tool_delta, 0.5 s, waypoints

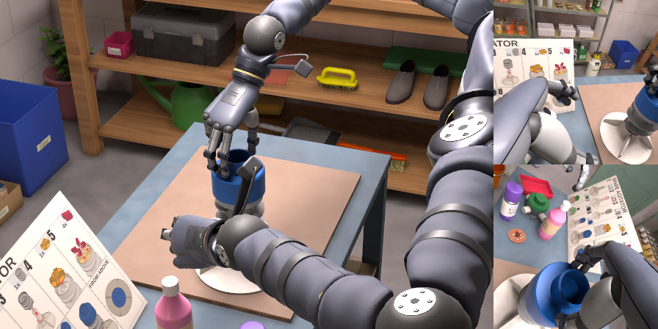R -46 788 1236, 0 100 -1, -64 -1 -77, 68, tips 15 6 124, 24 88 125, 6 89 125, -10 40 65, -21 39 59. L -80 779 997, 21 70 68, 95 0 -30, 82, tips 15 2 124, 24 -95 125, 6 -96 125, -10 -40 66, -21 -39 59. Base. Camera 1040, -2 54 84, 100 4 0

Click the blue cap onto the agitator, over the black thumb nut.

R505485453500501500500t500500500i500500500m500500500r500500501l500500500 L500500500500500500501t500501500m500500500r500500500l500500500 B500500500
